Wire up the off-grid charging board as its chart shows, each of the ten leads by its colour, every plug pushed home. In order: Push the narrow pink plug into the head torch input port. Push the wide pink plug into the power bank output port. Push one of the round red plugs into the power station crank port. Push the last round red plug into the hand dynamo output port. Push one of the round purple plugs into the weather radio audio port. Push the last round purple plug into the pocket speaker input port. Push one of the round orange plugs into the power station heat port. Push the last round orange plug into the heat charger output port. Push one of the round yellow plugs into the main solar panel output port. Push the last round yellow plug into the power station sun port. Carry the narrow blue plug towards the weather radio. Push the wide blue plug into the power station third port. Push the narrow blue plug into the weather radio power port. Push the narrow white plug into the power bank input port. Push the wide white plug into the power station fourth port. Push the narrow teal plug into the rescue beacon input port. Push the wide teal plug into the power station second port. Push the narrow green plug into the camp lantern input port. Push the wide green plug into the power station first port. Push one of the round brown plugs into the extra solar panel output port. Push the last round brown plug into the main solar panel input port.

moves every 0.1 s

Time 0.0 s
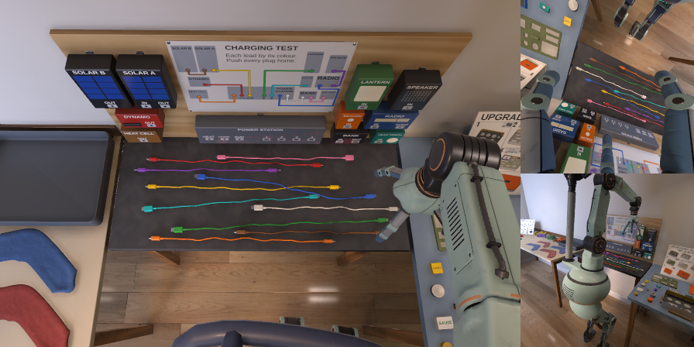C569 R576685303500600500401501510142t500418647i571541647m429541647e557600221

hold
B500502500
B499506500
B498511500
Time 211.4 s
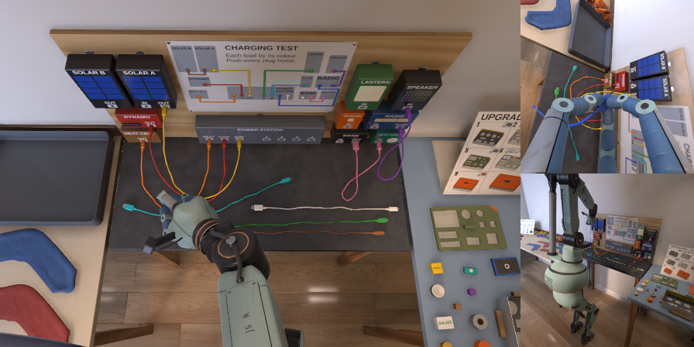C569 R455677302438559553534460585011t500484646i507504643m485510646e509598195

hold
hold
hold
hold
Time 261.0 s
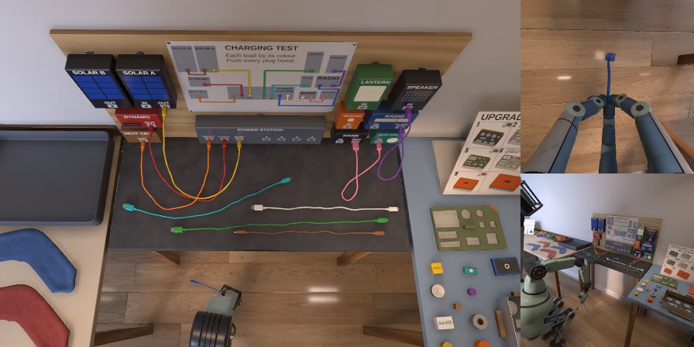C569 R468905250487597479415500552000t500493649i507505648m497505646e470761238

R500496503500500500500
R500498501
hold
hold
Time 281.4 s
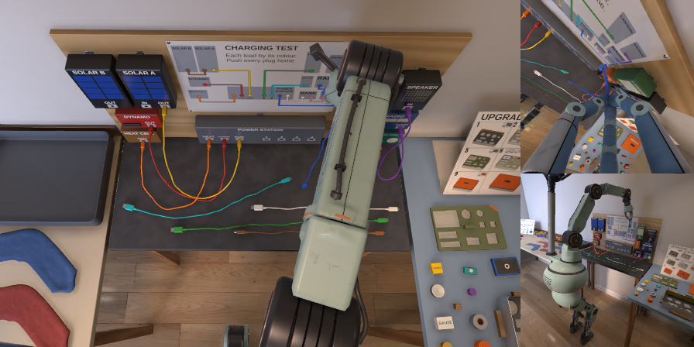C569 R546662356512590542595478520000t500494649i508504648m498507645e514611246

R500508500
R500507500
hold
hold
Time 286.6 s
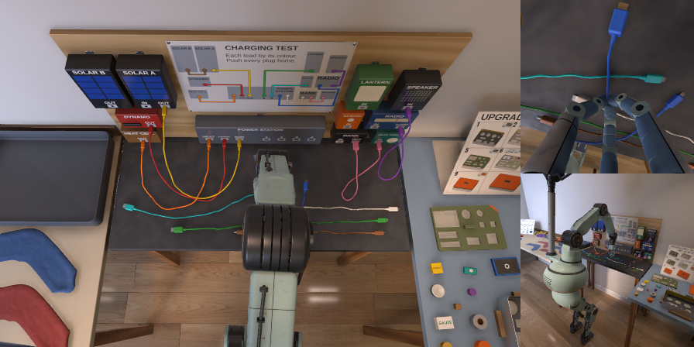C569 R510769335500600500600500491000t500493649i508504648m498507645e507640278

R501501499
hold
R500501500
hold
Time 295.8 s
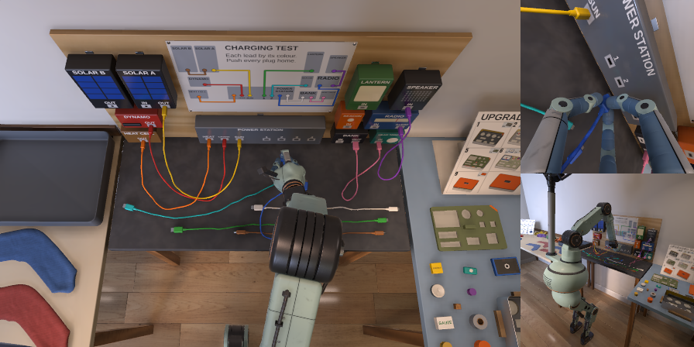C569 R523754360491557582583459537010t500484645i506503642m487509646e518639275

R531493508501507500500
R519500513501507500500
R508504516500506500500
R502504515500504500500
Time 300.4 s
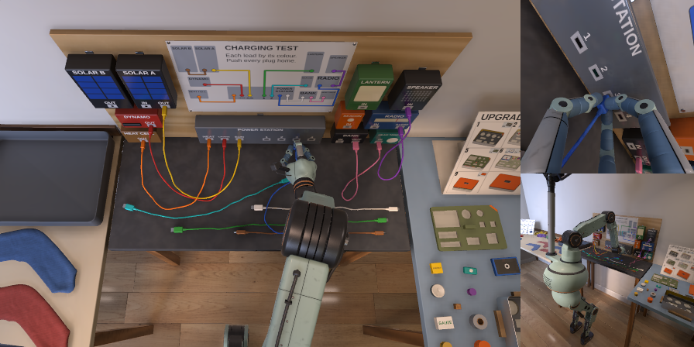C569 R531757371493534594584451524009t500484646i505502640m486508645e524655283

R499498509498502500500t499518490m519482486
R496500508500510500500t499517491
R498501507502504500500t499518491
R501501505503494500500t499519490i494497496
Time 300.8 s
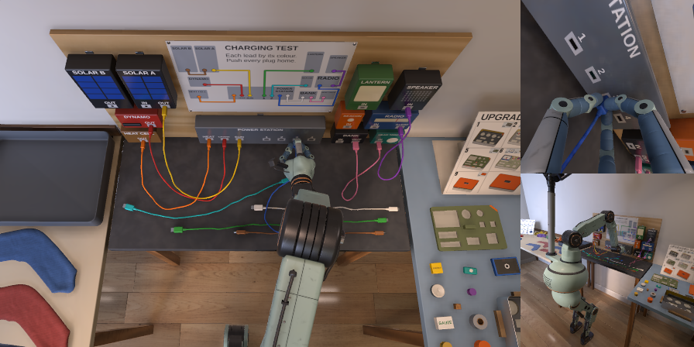C569 R531757372497535594585451521009t500484645i504501640m485507645e523654283

R501500506499496500500
R499499506495503500500t499517491i494497497m519482486
R498499506497503500500t499518491
R499500505502499500500t499519490i495498497
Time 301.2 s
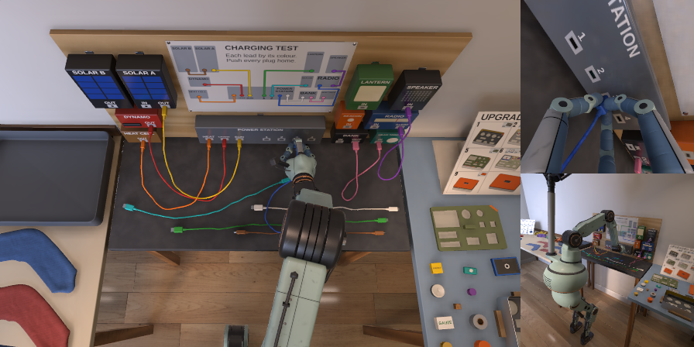C569 R531757373496538592585452523008t500484645i504501640m485507645e523653282

R499501505t499519489
Rt499518490
Rt499518491i495498498
Rt499517491
Rt499517491
R499500506t499518491
R499500507t498518490i496498498
Rt498518490
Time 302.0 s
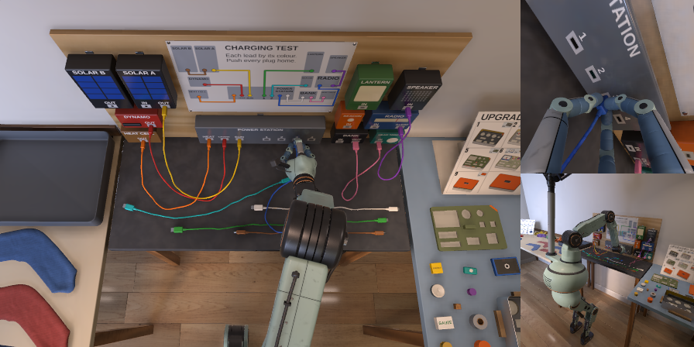C569 R531757373495536593584452523009t500484645i504501640m485507645e523654282

R499500507t498518490
Rt498518490
Rt498518491
Rt498518491i497499499
Rt498518491
Rt499514493i498499499m516488490
R499500505t500505498i499500500m505495498
R499500502t500499500i501500500m499500500
R499500501t500497500i503501500m497501500
R499500501t500496500i504502501m497501500
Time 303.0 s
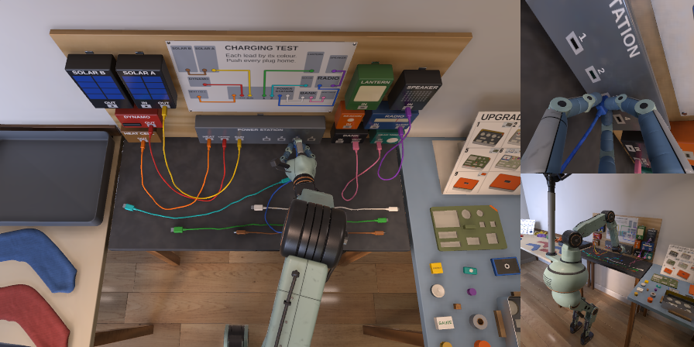C569 R531757373495536593584452523012t500482646i505502640m483509646e523654282

R500500499
R500500497t500499500i502501500
R500499496
R500497494i503502501
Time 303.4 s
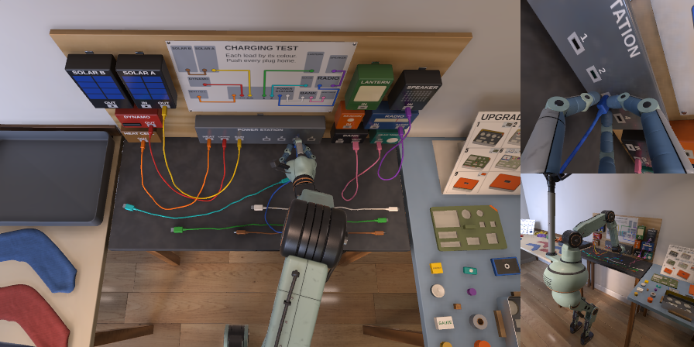C569 R531757372495536593584452523017t500480646i508503641m481510646e523653282

R500491488498500500500
R500486482496500500500t500501500i501501501m501499500
R502483474495500500500i502501501m501500500
R503486467494499500500t500499500i507505504m500501500
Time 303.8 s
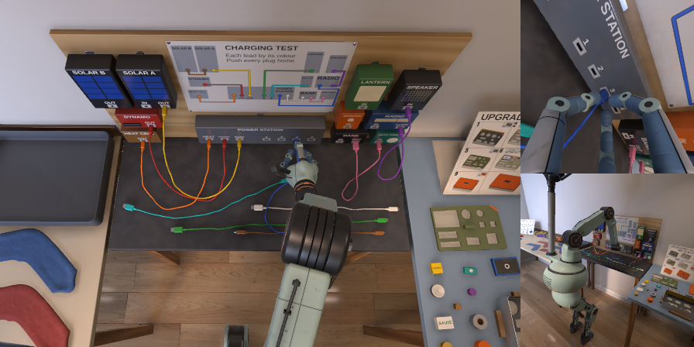C569 R531751364495540591584453525018t500480646i510505642m482509646e523645278

R505493459493499501500t500498501i508506505m500501501
R507502453492499501500
R507510453492499500500
R506516458493499500500
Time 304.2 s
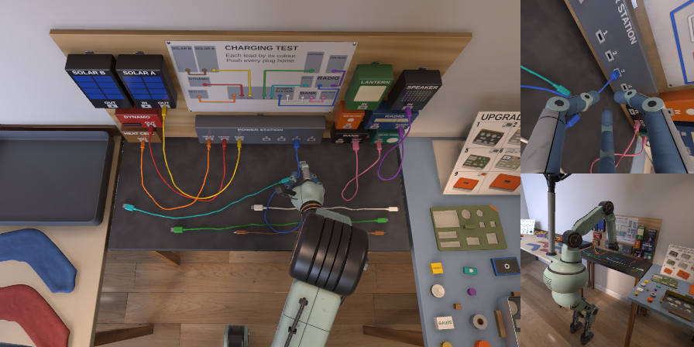C569 R534752344494550586584456531026t500478647i518510647m482510647e527636271

R504520472494499500500
R503521487494500500500
R500519499495500500500
R499515505496500500500
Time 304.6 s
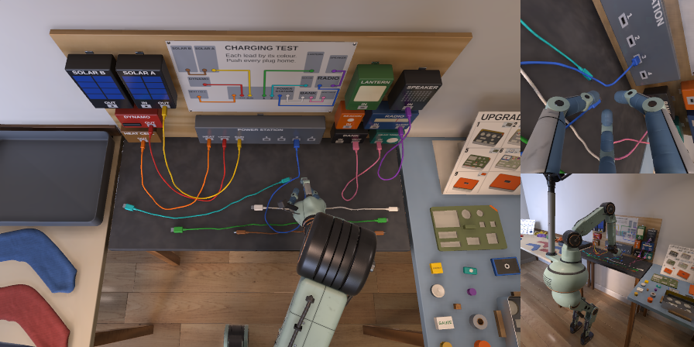C569 R535760337493557582584459535026t500478647i518510647m482510647e529639272

R499509505
R500504503
R500501502
R500501501
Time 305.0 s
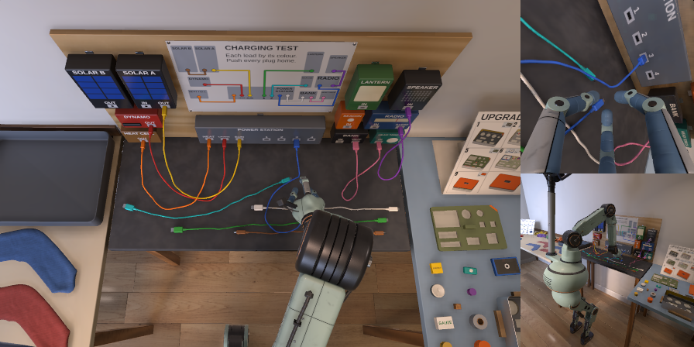C569 R535763339493558581584460536026t500478647i518511647m482510647e529641273

R500501500499500500500
hold
hold
R502504502500502501500
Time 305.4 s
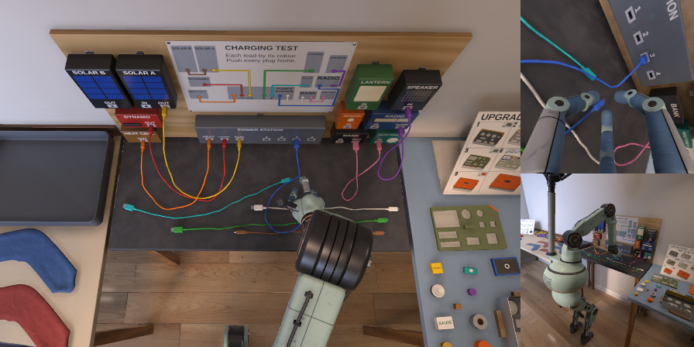C569 R535763339493559581584460536026t500478647i518511647m482510647e529641273

R505509504500505501500
R506511504500507500500
R506511504500507499500
R506511504500506500500
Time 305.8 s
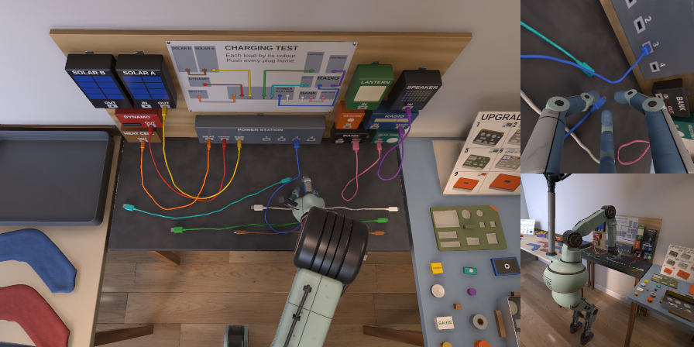C569 R537767340500559581587460529026t500478647i518511647m482510647e528645276

R505511504500506500500
R503510504500505500500
R502510503
R501509502
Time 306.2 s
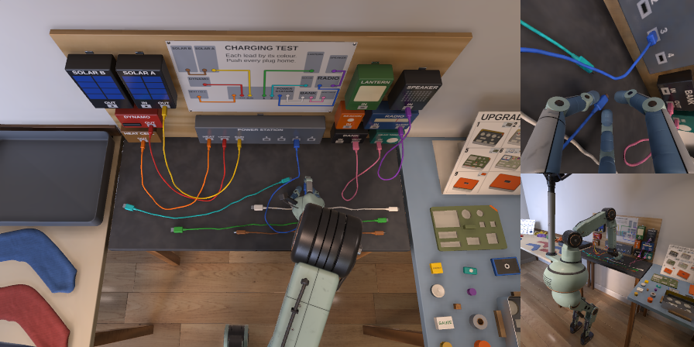C569 R539772342505559581589461523026t500478647i518511647m482510647e528649279

R501508501t500506500i495497500m506497500
R500505500t500504500i498499499m502499499
R500503500t500504498i494496497m506496497
Rt500507497i489494495m510494495
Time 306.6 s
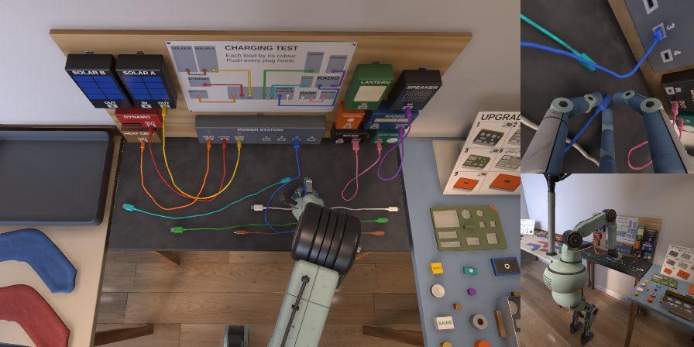C569 R539774342505559581589461523017t500484646i515509646m486509646e528651280

R500502500t500507497i489494495m511493495
R500502500t500505499i494496498m507495497
Rt500503499i499499500m504494498
Rt500503499m504492497
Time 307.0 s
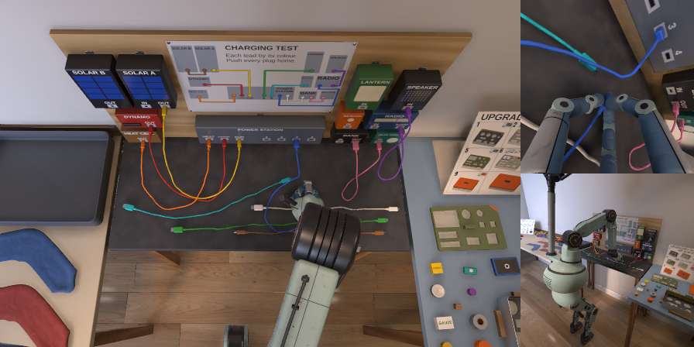C569 R539774342505559581589461523007t500486645i506503642m490510645e528652280

Rt500504498i499500499m505491496
Ri498499499m506491495
Rt500506498m507490495
hold
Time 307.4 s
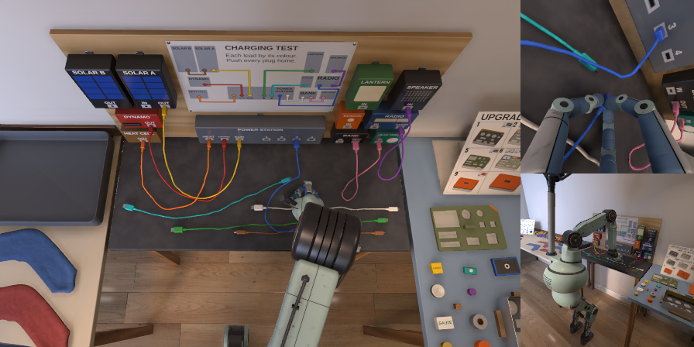C569 R539774342505559581589461523006t500486645i505503641m489509645e528652280

hold
R501491501t500510496i495497497m512487492
R502480502t500511494i492496495m514486490
R508474508t500511495i495497497m511487492
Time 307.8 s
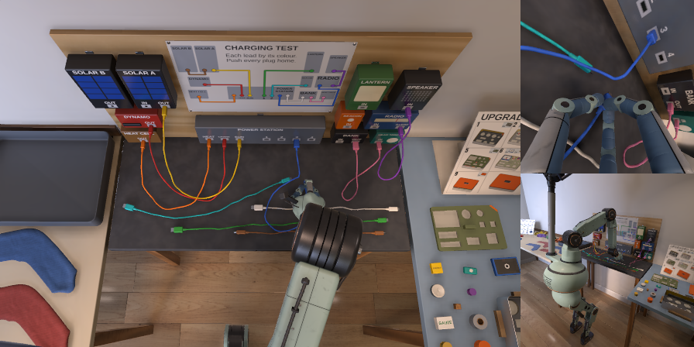C569 R539770343505559581589461523004t500486646i502501640m490508645e528648278

R515473516501499500500t500509496i499500500m508488494
R522471524501498500500
R527470529
R531470528500499500500m509487493
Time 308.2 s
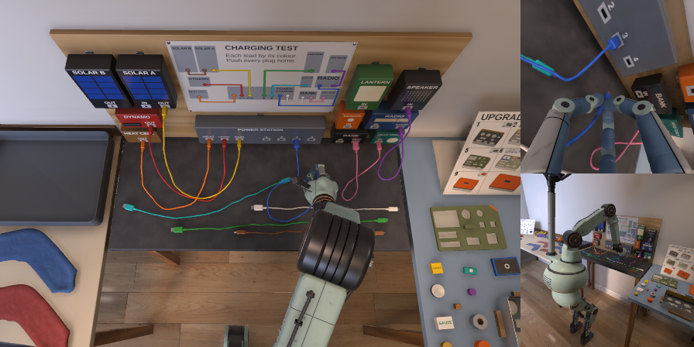C569 R548758352503558581589460525004t500486646i502501640m489508646e530641273

R533469525
R536469520501499499500
R538469517
R540470513501499500500
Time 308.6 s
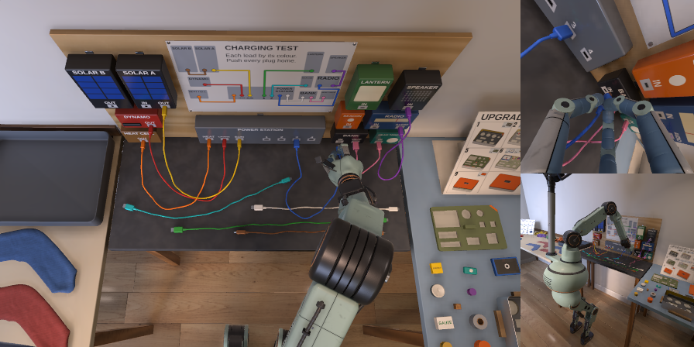C569 R564744361503558582588460526004t500486646i502501640m489508646e535637268

R540471508501499500500
R540475500501499500500i500500501m508486493
R537480494501499500500
R528487498
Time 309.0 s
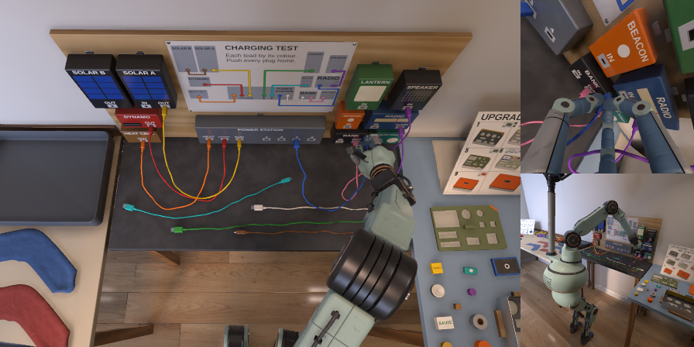C569 R579734363501557582588460526004t500486646i502501641m489508646e542636263

R518494506500499500500t500508497m510493495
R508500512t500506497i502501501m508494496
R503503514t500507497
R500502510501500499500t500508496i499500499m509492494
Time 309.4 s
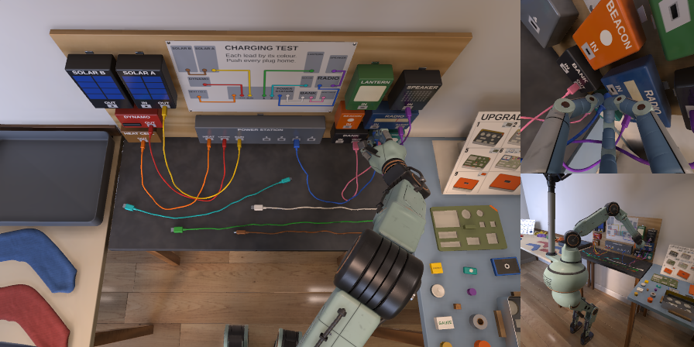C569 R586733366500557582587460528005t500486646i503502642m490509646e544639265

R500501505t500510496i497498498m511490493
R500500502t500508497i498499499m509491495
Rt500509496i497498498m511490493
Rt500510495i496498497m512489492
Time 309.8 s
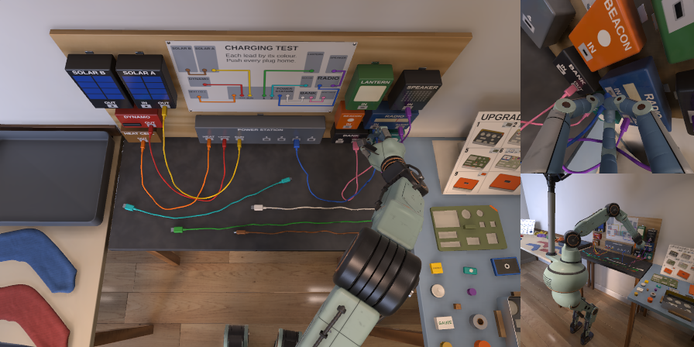C569 R586733368501556583587459527004t500486646i503501642m491510646e544640265

hold
Ri496498498
hold
hold
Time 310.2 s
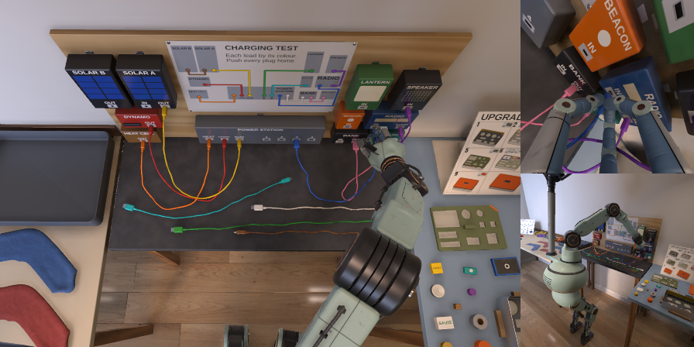C569 R586733367501556583587459527004t500487646i503501641m491510646e544640265

R500502501502503503500
R500503502504506504500
R500504503504504503500
R501503503
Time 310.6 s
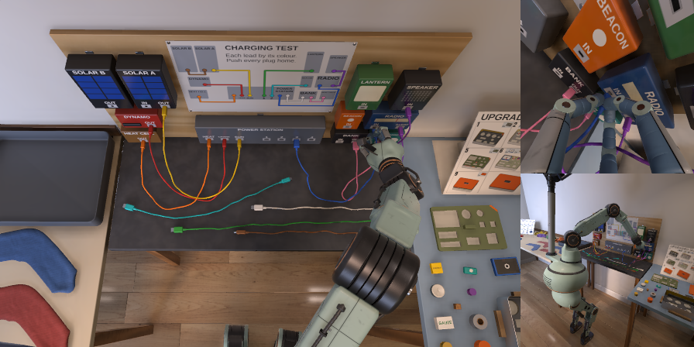C569 R586734368503553585590461521004t500487646i502501641m491510646e544641266

R502503502
R502503503
R501501504
R499500505t500511495i496498498m513488492
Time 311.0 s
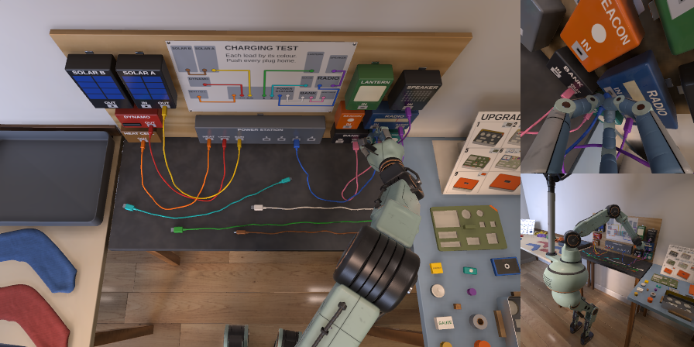C569 R587735369503552585590461521003t500487646i502501641m491510646e545642267

R499501506t500512494i494497496m514487490
R499501507t500514493i492496495m516486489
Rm517486488
hold
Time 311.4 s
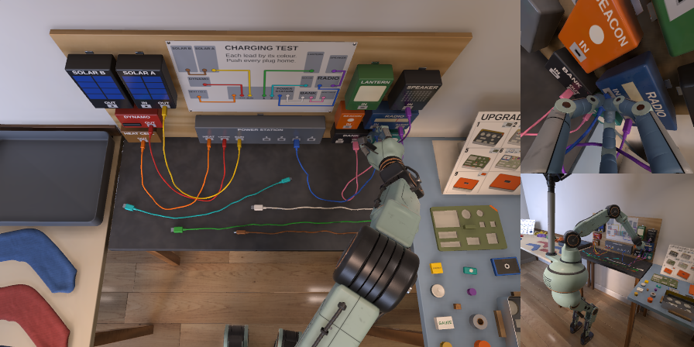C569 R587735370503552585590462521002t500487646i501501641m491510646e545643267

hold
R500503506502496500500t500517491i489494492m521484485
R501503507503494500500i488493491m522483483
R499503508503502500500t500517490
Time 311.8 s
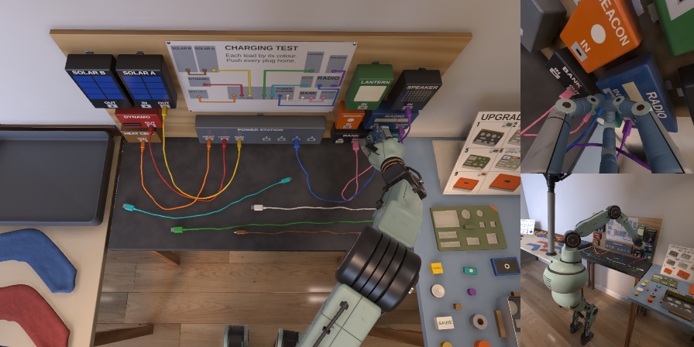C569 R587735370499550586589461524002t500488645i501501640m491510646e546644267

R495502508502510500500
R497502507502504500500
R501503503502494499500t500514492m516482486
R503500500499496500500
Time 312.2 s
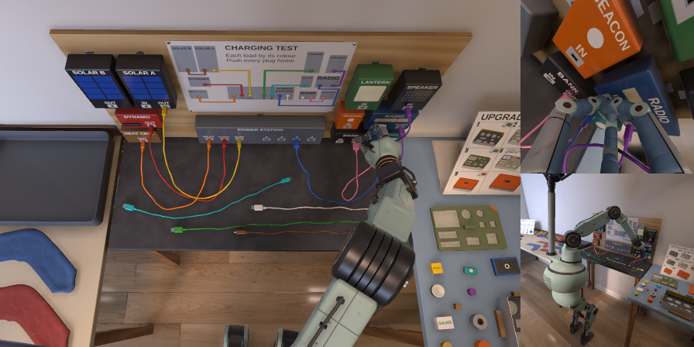C569 R586736372502548588590460519000t500490644i498499639m496511644e545645269

R500498500496502500500t500497502i509505507m496494501
Rt500504498i501500502m505489496
Rt500497502i511506508m495495502
R501500500t500502499i505503504m501492498
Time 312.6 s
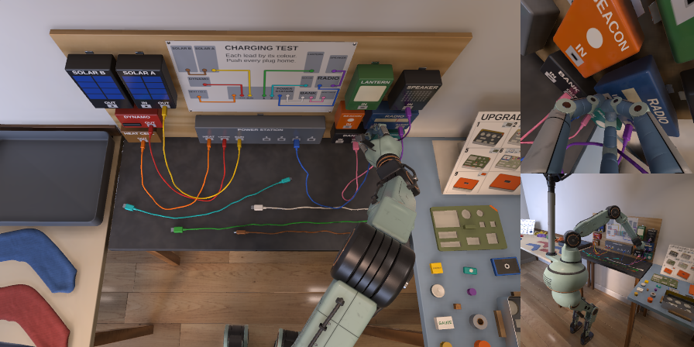C569 R586735372504551586590461519001t500487646i499499640m494510646e544644268

Rt500501501i510506506m497495501
Rt500504498i499501500m505494497
Rt500510495i489495494m513492492
Rt500502499i498500499m503498498
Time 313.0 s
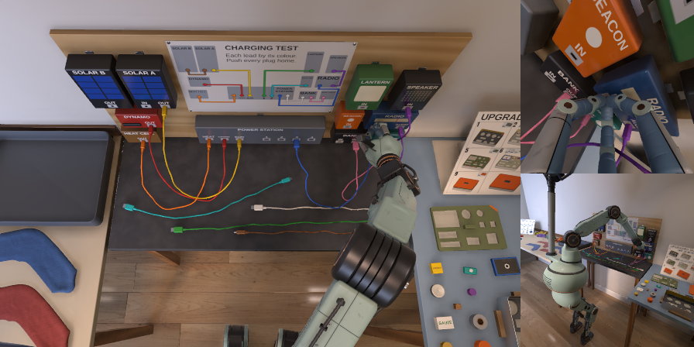C569 R586735372504551586590461519000t500490645i505502645m493503645e544644268

Rt500505498i493497496m508496495
Rt500509495i487494492m513493491
Rt500509496i488494493m513493492
Rt500507496i489495493m511494493
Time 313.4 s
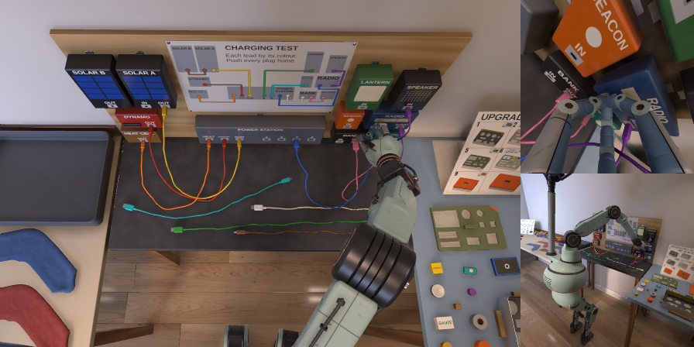C569 R587735372504551586590461519000t500491645i505502645m494503645e544644268

Rt500506497i490496494m510495494
Rt500498502i504503502m497502502
hold
Rt500493501i508506501m493505501
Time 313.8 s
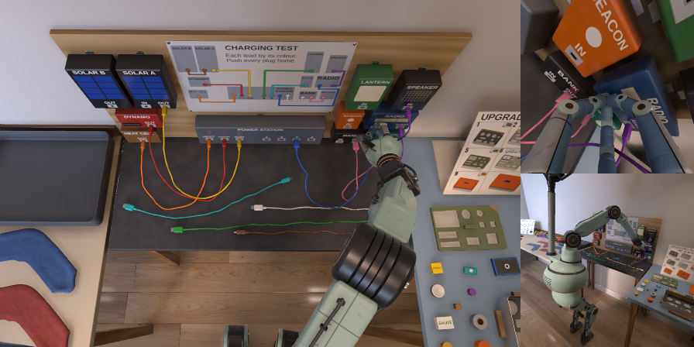C569 R587735372504551586590461519002t500490646i508504646m492504646e544644268

R500500498t500490501i510507501m490506501
R500500497t500491500i510507501m491505500
R501500497i509505501
Ri508504501
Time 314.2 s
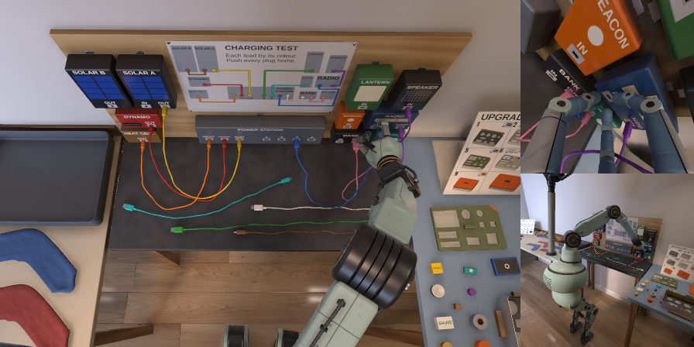C569 R587735371504551586590461519023t500480647i516510646m483509647e545644268

R500500499i506503501m499501500
R500500498
R500499497
R500498495i502501501
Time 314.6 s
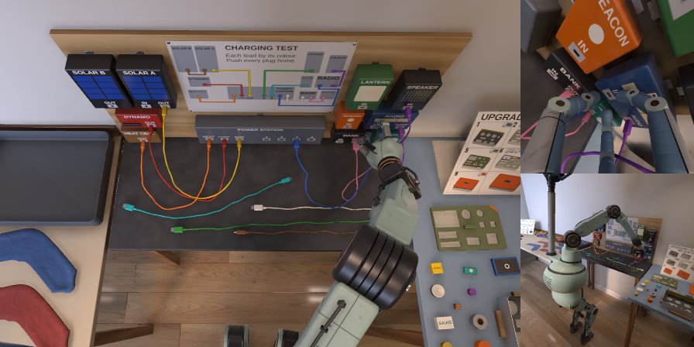C569 R587735370504551586590461519027t500480646i521512647m482510647e545643267

R499492489499502500500i498499500
R499487483498505500500t500501500i496498500m501500500
R496493475497508500500t500503499i496498498m504498498
R492505471497509500500t500501500i497498500m501500500
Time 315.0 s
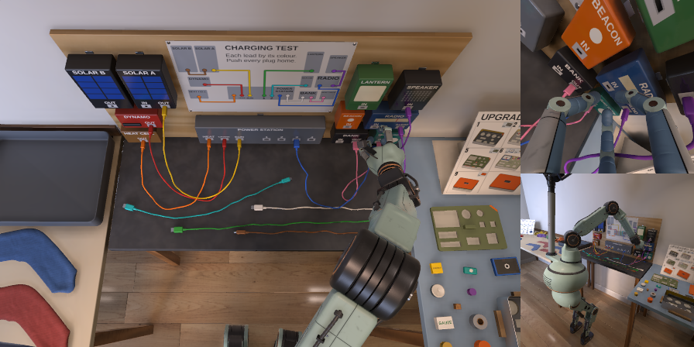C569 R586732363510553584591461514024t500481646i518511646m483510646e542636263

R490522472496509499500i499499500
R490536475496509499500
R492539480496509500500
R494533486497507500500
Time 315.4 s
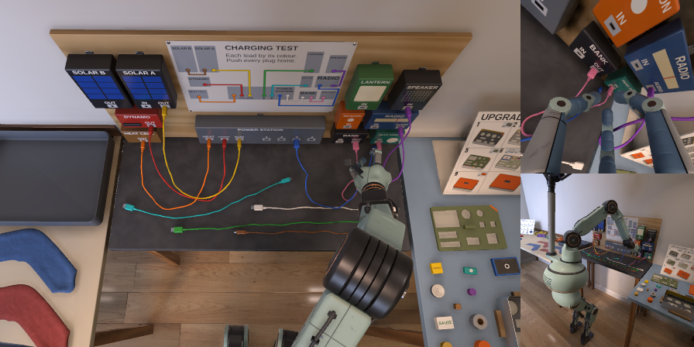C569 R583743353520556580592461505023t500481646i517510646m483510646e539636265

R497524490498506500500
R499518491498505500500
R499510495
R499505498499501499500
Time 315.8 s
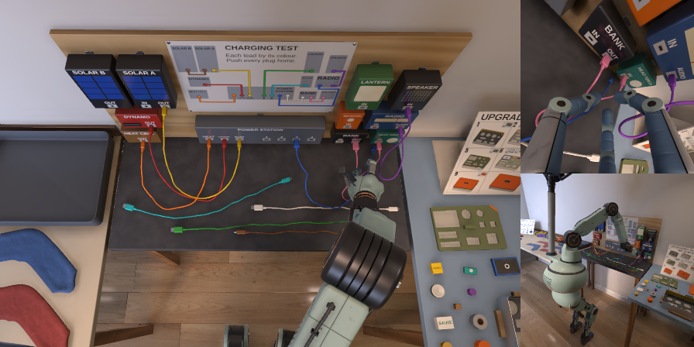C569 R582752348527559576592461498023t500481646i517510646m483510646e539639268

R500502500500501500500
R500501500
hold
hold
hold
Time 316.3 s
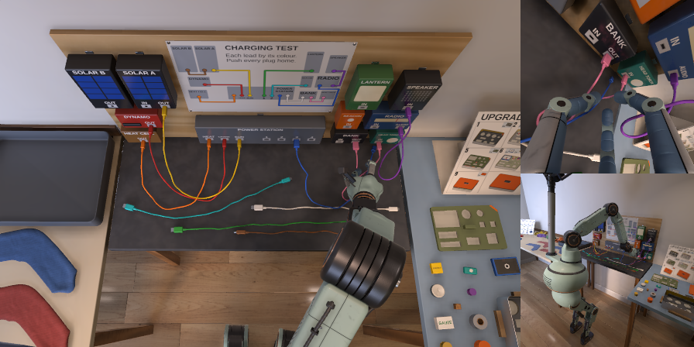C569 R582753348527559576592461497023t500481646i517510646m483510646e539639268

R503506499500503500500i499500500
R505512499499506499500m500499500
R506515499499507499500t500504499i495497498m505497498
R506515499500507500500t500499500i500499500m500499500
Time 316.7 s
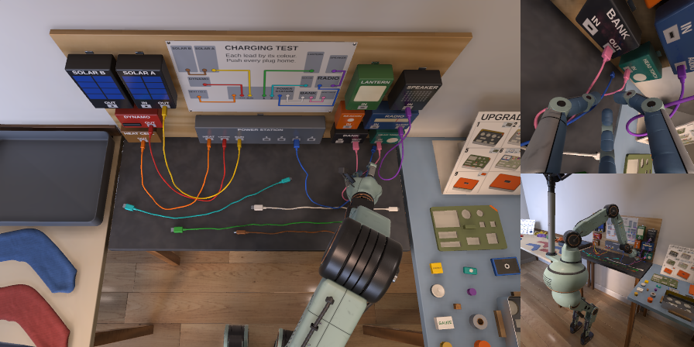C569 R584757347533559574591460491021t500481646i516509646m484509646e539642270

R504515499500505500500t500503499i496498499m504498499
R502515499500503500500t500499501i501501501m498501501
R501512499
R501510500
